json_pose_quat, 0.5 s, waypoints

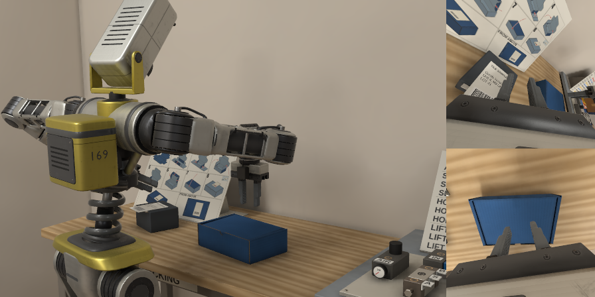R 476 -18 150, 0 0 -100, 18 -98 0, 40. L 372 360 154, 84 -27 -47, 4 -83 56, 30. Base. Camera -741 -1299 617, 65 74 -17, 75 -66 -2
{"right": {"position": [0.476, -0.018, 0.150], "rotation": [0.002, -0.996, -0.090, 0.001], "gripper": 0.040}, "left": {"position": [0.372, 0.360, 0.154], "rotation": [0.248, 0.842, 0.158, 0.453], "gripper": 0.030}, "base": [0.000, 0.000, 0.000]}

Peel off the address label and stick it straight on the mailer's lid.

{"right": {"position": [0.484, -0.019, 0.153], "rotation": [0.002, -1.000, -0.029, 0.001]}, "left": {"position": [0.370, 0.352, 0.157], "rotation": [0.283, 0.849, 0.119, 0.430]}}
